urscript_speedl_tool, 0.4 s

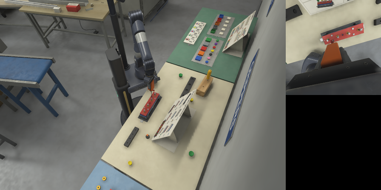R -36 1124 913, 0 100 0, -51 0 -86, 42. Base. Camera 1356, -7 81 59, 100 9 0

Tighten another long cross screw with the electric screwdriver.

speedl(in_tool([-0.001, 0.000, 0.012, 0.00, 0.00, 0.00]), a=5)
rq_move(181)
set_base([0.000, 0.000, 0.000])
